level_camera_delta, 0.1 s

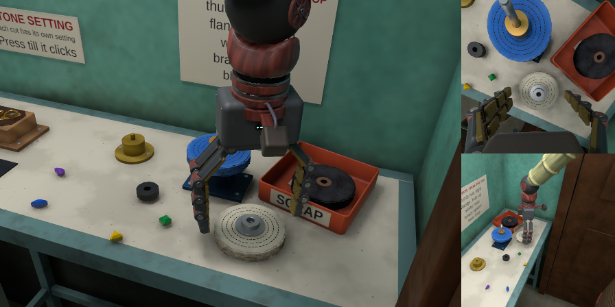R 39 382 431, 0 100 1, 98 0 18, 115. Camera 424, 2 55 83, 100 -3 0

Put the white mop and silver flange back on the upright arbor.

R501504500
